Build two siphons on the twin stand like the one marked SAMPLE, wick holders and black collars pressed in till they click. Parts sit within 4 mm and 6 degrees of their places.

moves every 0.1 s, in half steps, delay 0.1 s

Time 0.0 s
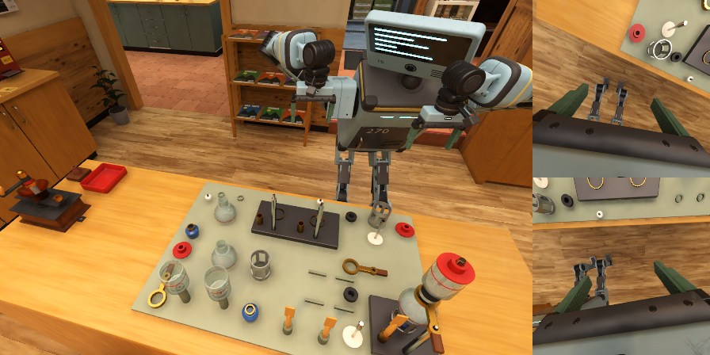C542 R533616450500600501400500505110e501576518 L619620419499600500400499506110e694582433

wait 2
R497500501
R493502501498502499500
R488502503497504496500
R482504505496504494500e489518514
R480506506495506493500e489522519
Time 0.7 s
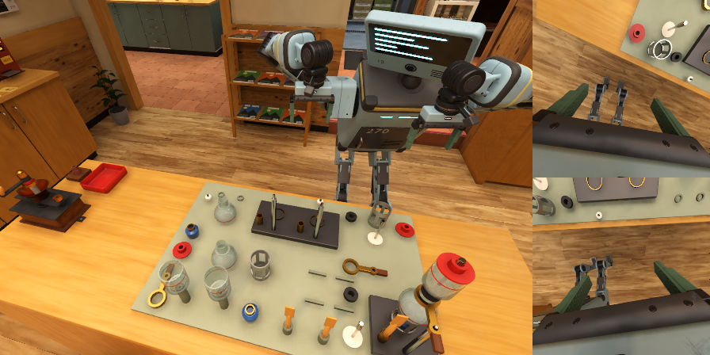C542 R532616450501600500400501506110e500577519 L619620419499600500400499506110e694582433

R478508505495506493500e486526520
R476512504495506493500e482532518
R473514505493506492500e480538519
R473518505494506490500
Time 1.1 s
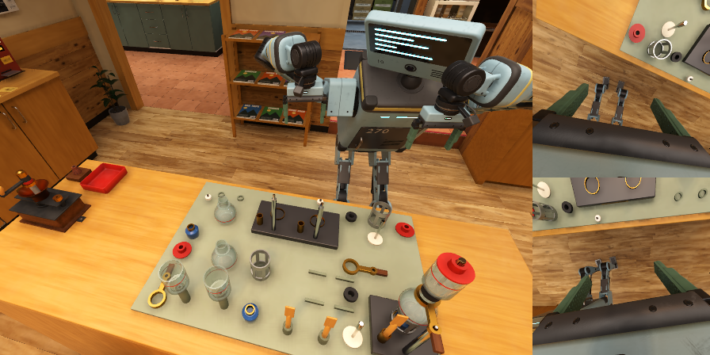C542 R527618451507600496401507510110e497583523 L619620419499600500400499506110e694582433

R477520502492506489500
R479522499493506488500
R482526496493504488500
R486528493494500488500e479556501
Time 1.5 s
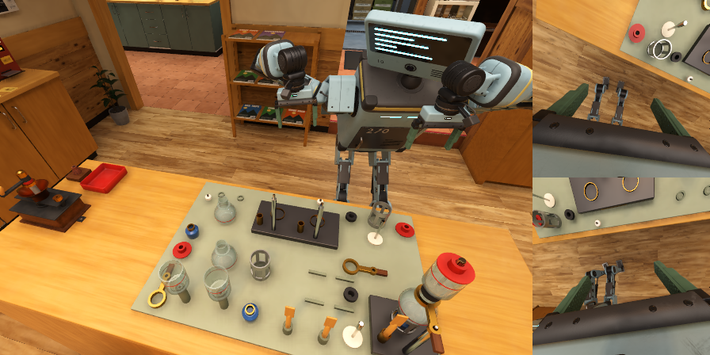C542 R522622451515598489402516513110e492594526 L619620419499600500400499506110e694582433

R493528488494498490500e479558492
R497530483494498488500e479562483
R503530479494496490500e482558478
R510528474494492490500e484554472
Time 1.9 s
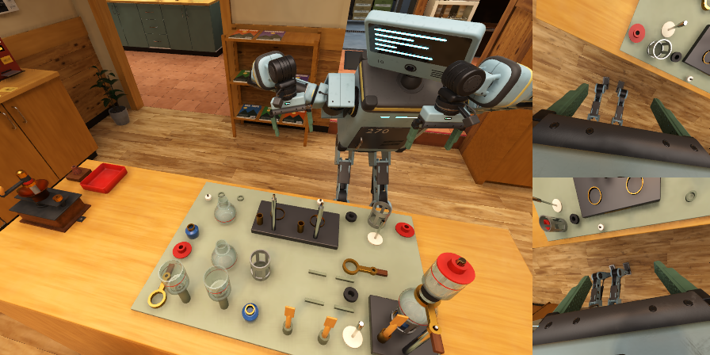C542 R520628449524596484404525512110e487607525 L619620419499600500400499506110e694582433

R517524470493490492500e488548465
R523522467494490495500e489546459
R527518467495490497500e491536454
R530514466494488499500e494528448
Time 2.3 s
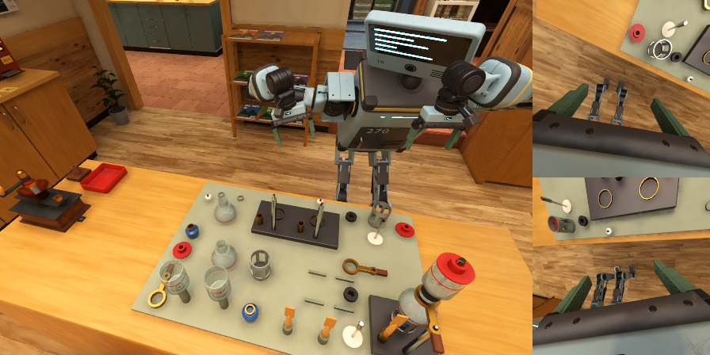C542 R523633444530594482405531505110e485617518 L619620419499600500400499506110e694582433

R533510465493486501500
R536506466495486502500
R536502466496486505500e502508445 Le500500500
R535498468495486506500e506500452
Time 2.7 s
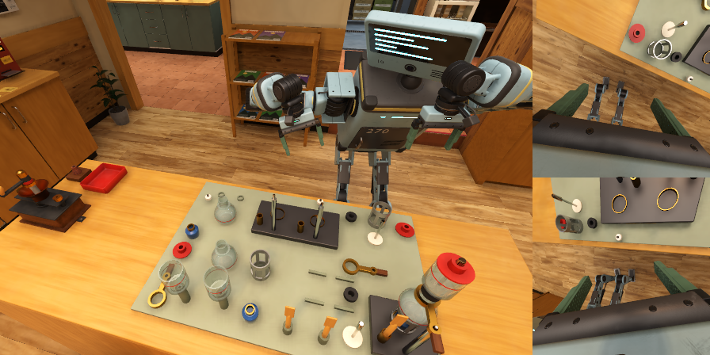C542 R531635435532593480405531493110e484623506 L619620419499600500400499506110e694582433

R537494469491486509500e508494451
R535496473493488510500e507490454 Le500500500
R529494476496490509500e509488462
R527492480496490509500e508488464
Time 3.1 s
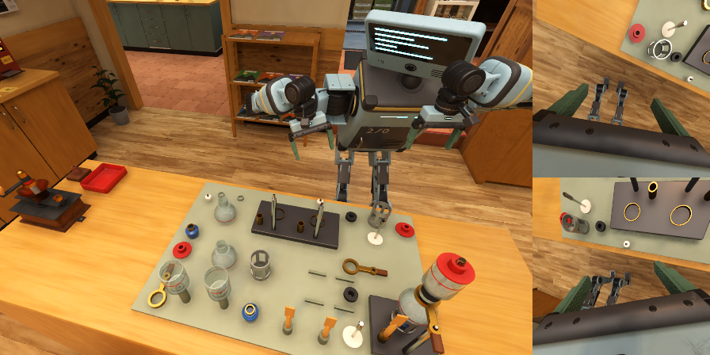C542 R538635429528594479405525483110e485622496 L619620419499600500400499506110e694582433

R524494483496492509500e509488469
R519494487497494507500e509484478
R516494490497494507500e505484485
R512494493496496505500
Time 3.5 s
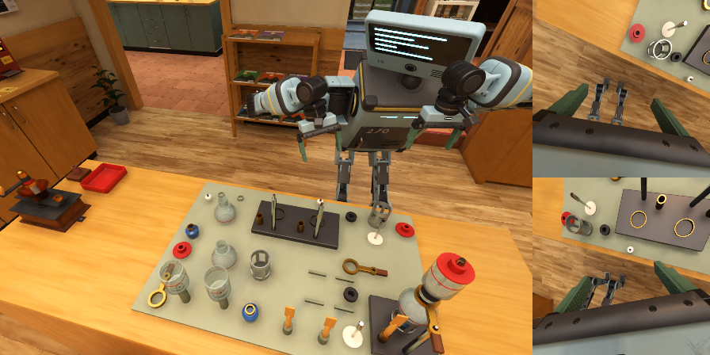C542 R543633425523595478404518476110e487619489 L619620419499600500400499506110e694582433

R510496494498498504500
R506498496499498502500
hold
hold
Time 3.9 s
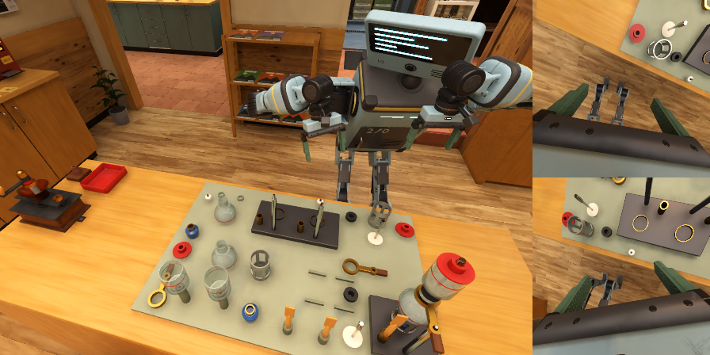C542 R545632424521595477405514474110e488617487 L619620419499600500400499506110e694582433

hold
B501499497
B505495490
B510490481
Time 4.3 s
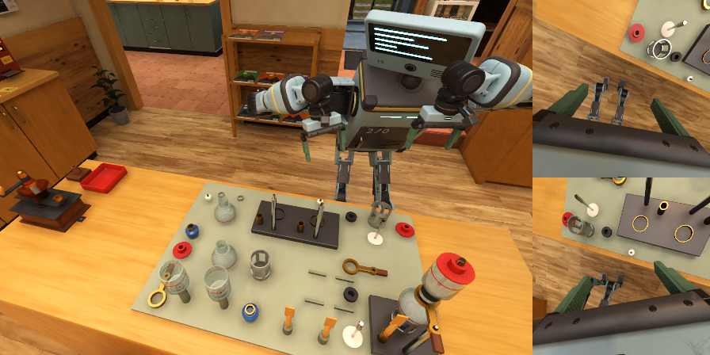C542 R545632424521595477405514474110e487618487 L619620419499600500400499506110e694582433

B514485472
R495502496500500500500 B518480463
B521476455
B524472448
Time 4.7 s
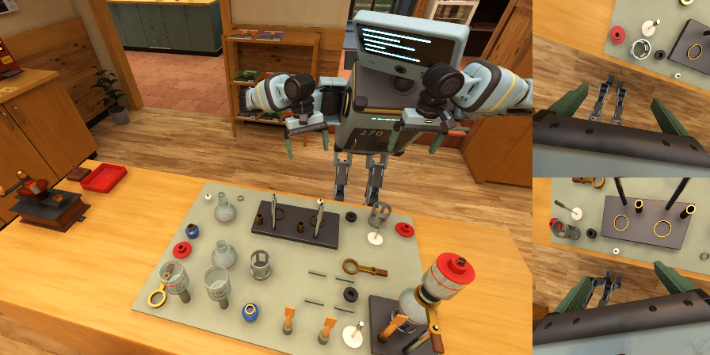C542 R528632427518595475402514483110e479618493 L601620414499600500401499516110e680582423

R497502501 B527469442
B530466437
B532464432
B533462428
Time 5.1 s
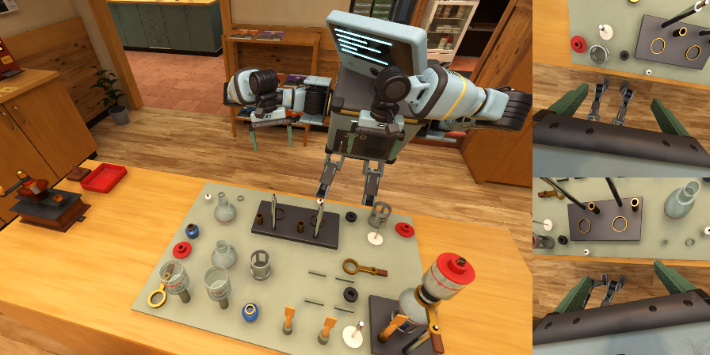C542 R502632434514595472401514498110e461618509 L572620411499600500405499530110e648582406

B533460426
B534459425
B534460426
B534461427
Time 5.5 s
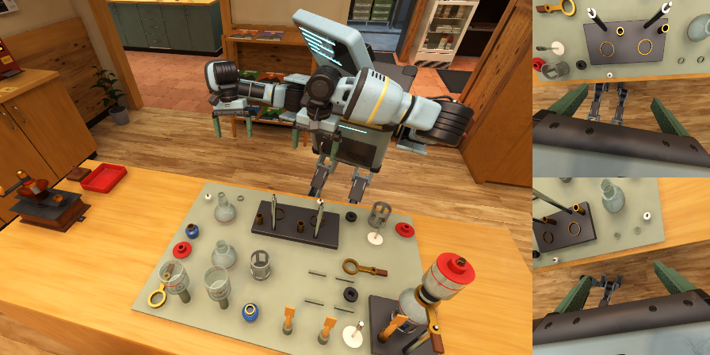C542 R462632455507595470404514522110e444618534 L525620415500600500415499553110e603582392

B533462429
B531464433
B529466438
B527469442
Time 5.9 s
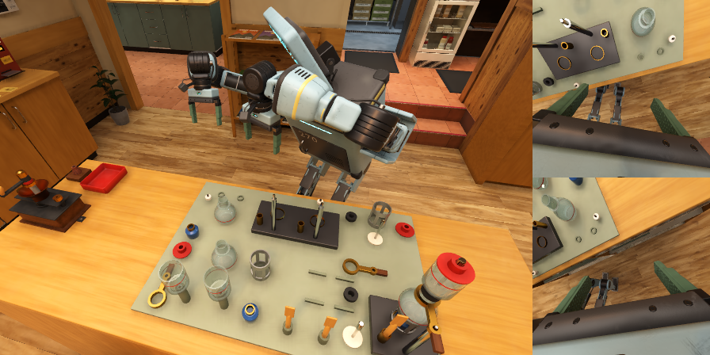C542 R434632479501595469410514542110e432618561 L487620427500600501428500569110e558582389

B523473449
B520477456
B517482465
B513487474
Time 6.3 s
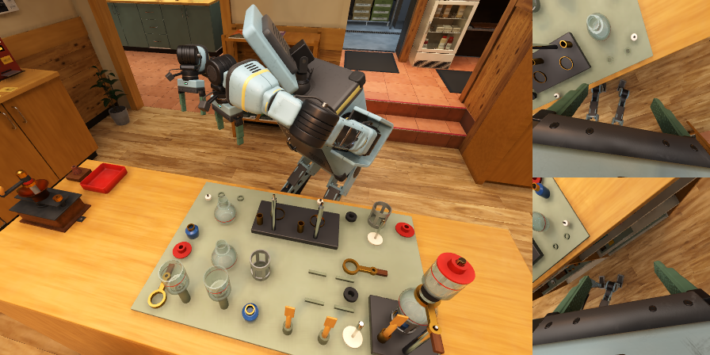C542 R418632498497595469417514553110e427618582 L464621439500600500438500578110e525582392

B509491482
B504495492
hold
hold
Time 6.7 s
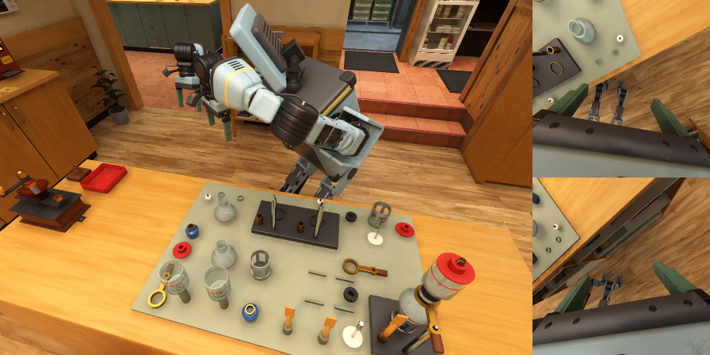C542 R413632506495595469420514558110e426618590 L454620445500600500442500582110e512582395

hold
hold
hold
hold
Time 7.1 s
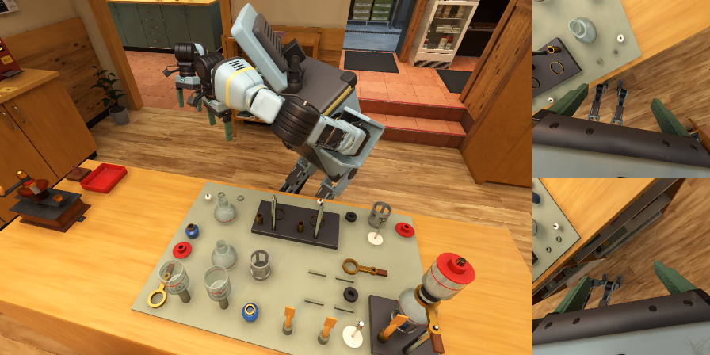C542 R413632506495595469420514558110e426618590 L455620445500600501442499582110e513582395

hold
R500498500 L500498500
R500488500e495502493 L500488500e491510496
R502472501e491498487 L502472501e483510494
R502456501499500502500e490488484 L502456501499500502500e483498498
